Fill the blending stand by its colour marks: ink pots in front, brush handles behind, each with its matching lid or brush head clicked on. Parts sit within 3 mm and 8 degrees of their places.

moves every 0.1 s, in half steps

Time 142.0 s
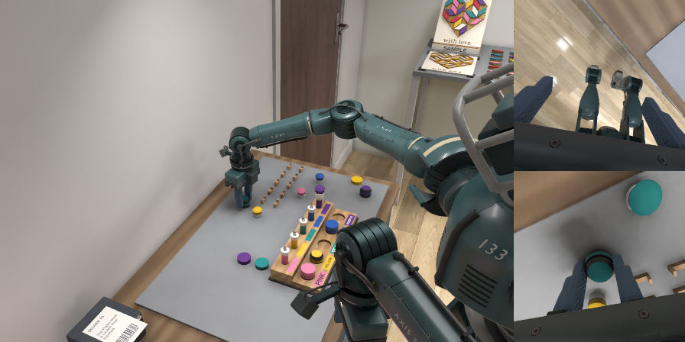C534 R483720539501600501558499581032e556648530 L530659362499600501488499599110e566621298

R507420493
R512408487
R523408478
R535416470
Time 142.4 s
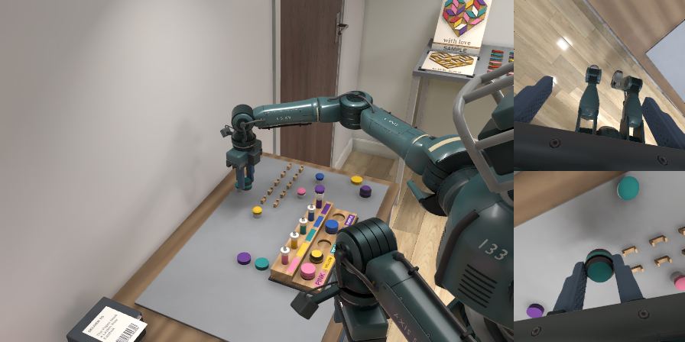C534 R486701536500600501558499581032e561643534 L530659362499600501488499599110e566620298

R549430458
R559444448
R565462440
R571478434
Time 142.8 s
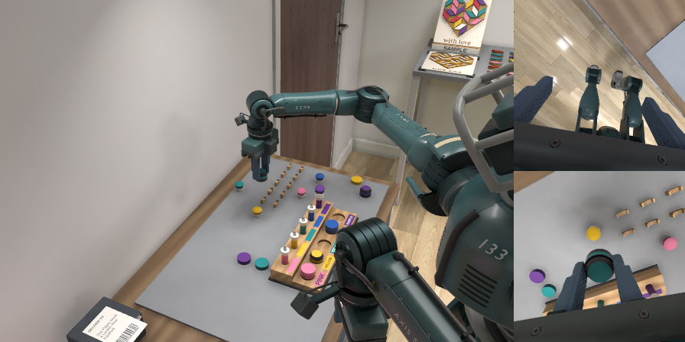C534 R498688525500600501559499581032e572642539 L530659362499600501488499599110e566620298

R572492433
R573500432
R573504432
R575506433
